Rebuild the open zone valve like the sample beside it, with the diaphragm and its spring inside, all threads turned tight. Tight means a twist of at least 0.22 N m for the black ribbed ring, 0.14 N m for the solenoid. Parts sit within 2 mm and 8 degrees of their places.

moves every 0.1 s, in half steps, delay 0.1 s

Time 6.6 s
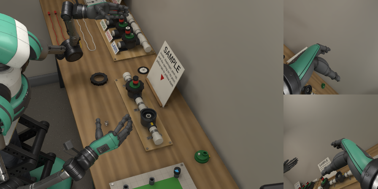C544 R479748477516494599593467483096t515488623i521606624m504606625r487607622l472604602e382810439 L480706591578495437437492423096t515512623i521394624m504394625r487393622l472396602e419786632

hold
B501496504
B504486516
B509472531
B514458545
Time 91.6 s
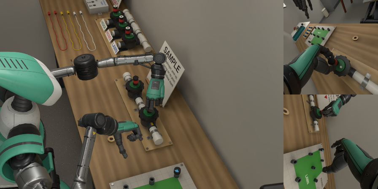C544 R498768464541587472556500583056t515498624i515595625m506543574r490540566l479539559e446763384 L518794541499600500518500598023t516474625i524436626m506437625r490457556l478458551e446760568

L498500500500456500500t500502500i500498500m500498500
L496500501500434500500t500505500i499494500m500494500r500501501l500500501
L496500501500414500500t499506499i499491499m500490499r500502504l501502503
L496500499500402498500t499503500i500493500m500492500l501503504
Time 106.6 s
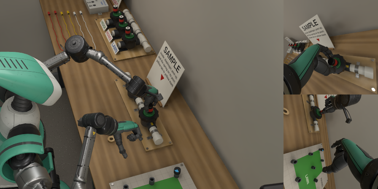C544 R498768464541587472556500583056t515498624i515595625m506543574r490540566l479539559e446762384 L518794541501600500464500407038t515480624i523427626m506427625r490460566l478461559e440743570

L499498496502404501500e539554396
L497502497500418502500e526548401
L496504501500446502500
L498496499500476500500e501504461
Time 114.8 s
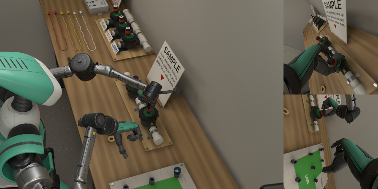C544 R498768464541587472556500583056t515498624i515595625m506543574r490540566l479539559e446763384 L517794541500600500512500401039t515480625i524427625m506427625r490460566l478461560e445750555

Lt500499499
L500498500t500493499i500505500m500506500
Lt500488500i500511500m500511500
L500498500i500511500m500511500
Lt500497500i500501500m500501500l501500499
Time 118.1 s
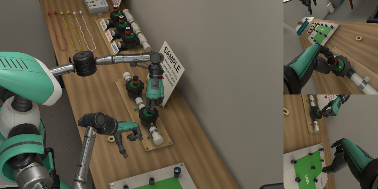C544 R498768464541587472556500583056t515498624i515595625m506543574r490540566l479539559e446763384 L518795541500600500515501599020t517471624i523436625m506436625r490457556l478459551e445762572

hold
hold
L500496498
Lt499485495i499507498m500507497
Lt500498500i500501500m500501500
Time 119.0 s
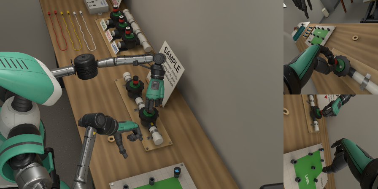C544 R498768464541587472556500583056t515498624i515595625m506543574r490540566l479539559e446763384 L518794541500600500516500599025t517474625i524434625m506434625r490457556l478459551e445762570

L499500502500450500500t499507499i500493500m500493500r500502502l501501502
L497500503500428500500t498507499i500495500r500502506l501502505
R498498500 L498500500500410500500t498505500r500500505l500501504e444502600
L498500499500400500500t499501500r500500503l500501502
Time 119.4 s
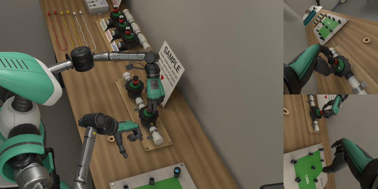C544 R498768464541587472556500583056t515498624i515595625m506543574r490540566l479539559e446763384 L518794542499600501468498595038t515480624i524428625m506427625r490459561l478460555e436763590

L498500499500394498500i500499500r500500502l500500502
L498500499500394498500t500499500e459462543
L498498500500398498500r500500502
L500498500500398500500r500500502l500500502
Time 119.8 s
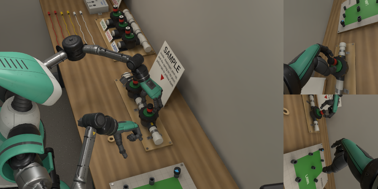C544 R498768464541587472556500583056t515498624i515595625m506543574r490540566l479539559e446763384 L518794541499600501411499546038t515480624i524427625m506427625r490459563l478460557e428756600

L500500500500396500500e505448476
L500500498502394500500r500500502
L500498500502392500500l501500501
L502498500502392500500e538470425
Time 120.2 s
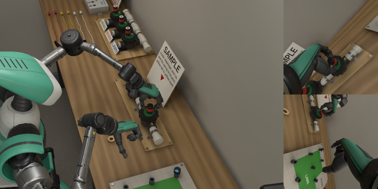C544 R498768464541587472556500583056t515498624i515595625m506543574r490540566l479539559e446762384 L518794541499600500404499472038t515480624i524427625m506427625r490459565l478461559e431747593

L502498500502392500500r500501501
L500498500502392500500
L498500500502392501500e546504400
L500500500502392501500
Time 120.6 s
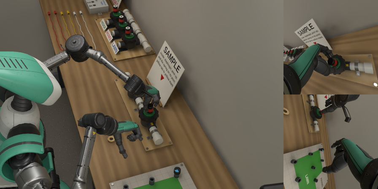C544 R498768464541587472556500583056t515498624i515595625m506543574r490540566l479539559e446762384 L518794542500600500451500413038t515480624i524427625m506427625r490460566l479461559e439745575

L501496496502394500500
L497498497500404502500
L495504497501420504500e514526386
L496502499500448502500
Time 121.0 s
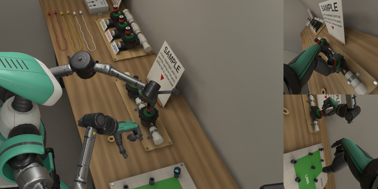C544 R498768464541587472556500583056t515498624i515595625m506543574r490540566l479539559e446763384 L518795542499600500519500402038t515480624i524427625m506427625r490460566l479461559e446751551

L500492498
hold
hold
Lm500501500
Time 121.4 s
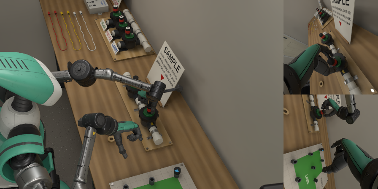C544 R498768464541587472556500583056t515498624i515595625m506543574r490540566l479539559e446763384 L518794541499600500528500404038t515480624i524427625m506427625r490460566l479461559e446752547

Lt500494500i500506500m500506500
L498498500t500489500i500511500m500512500e496490501
Lt500489500i500511500
Lt500496499i500501500m500502499
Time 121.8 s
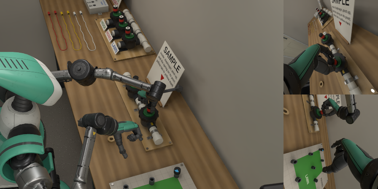C544 R498768464541587472556500583056t515498624i515595625m506543574r490540566l479539559e446763384 L518794541499600500528501404023t515473625i524436625m506435626r490460566l479461559e445751547

Lt501483495i499504498m500506496r500499498l500500499
Lt502473490i498510496m499511494r500500497l500500497
Lt502477491
Lt502475491i498512496m499514495r500500497l501500498
Lr500500497l501499498
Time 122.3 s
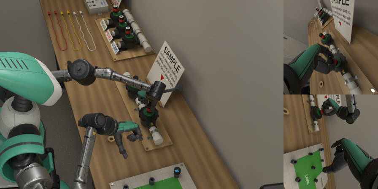C544 R498768464541587472556500583056t515498624i515595625m506543574r490540566l479539559e446763384 L518794541499600500527500404020t515470623i524436625m506435625r491460563l479460556e445751547

Ll501499498
L498500500500520500500r500500497l500500498e497488538
L498502500500548500500l500500498e494480578
L498500500498576500500t502472489i498513496m500514494r499500497l500500498e486482606
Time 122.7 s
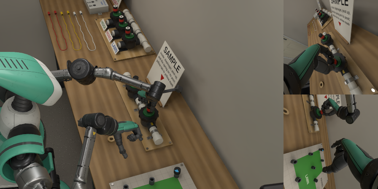C544 R498768464541587472556500583056t515498624i515595625m506543574r490540566l479539559e446763384 L518794541499600501517501402020t516471624i523436624m505436625r491460560l479460554e445749554

L498500500498596500500t502469487i498515495m500516493r499499498l500499498
L498500500498606500500t502465484i498517494m500517492
L498500500498608500500r500499499l500499499
L498502500498608500500i498516494r500499499
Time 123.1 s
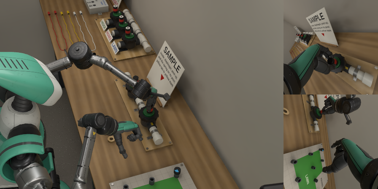C544 R498768464541587472556500583056t515498624i515595625m506543574r490540566l479539559e446763384 L518794541499600500450500413019t516470624i524436624m505436625r490459557l479459552e439745577

L498502500498608500500t501467485
L498502500498608500500t501467486i497515495r500499499e456518583
L500502500498610500500t501468486m500516492r500499499
L500502500498608500500t501469487i498514495m500516493
